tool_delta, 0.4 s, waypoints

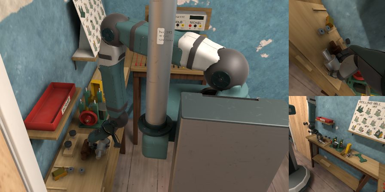R -175 846 789, 11 95 29, -99 10 5, 36, tips 16 22 124, 24 73 125, 6 73 125. Base. Camera 890, 1 58 81, 100 -2 0

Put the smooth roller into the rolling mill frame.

R423508457500500500485t504543481i497478493m500479492 B500500500
